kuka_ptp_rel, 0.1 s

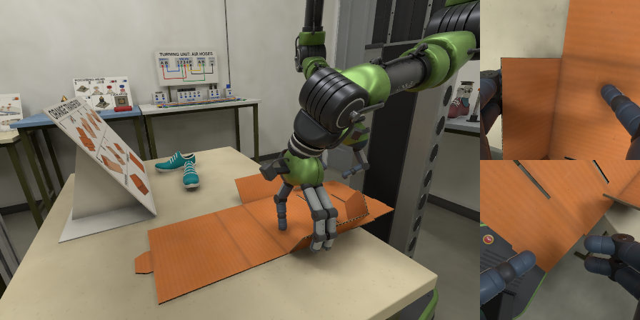R joints -54 -18 99 17 -64 92, 288 14 817, 44 -10 -89, 57 -73 37, 44, tips 0 -31 130, 12 30 130, -12 30 131. L joints -10 12 68 28 -73 80, 548 121 812, 20 20 -96, -16 -96 -24, 87, tips 0 52 146, 12 -51 147, -12 -52 147. Torso joints 758. Base. Camera 843 359 1086, -55 -77 -34, -80 59 -5

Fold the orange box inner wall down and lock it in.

R: PTP_REL {A1 -1.51, A2 0.31, A3 -0.29, A4 -0.85, A5 -1.74, A6 -1.42}
L: GRIP(98.1)
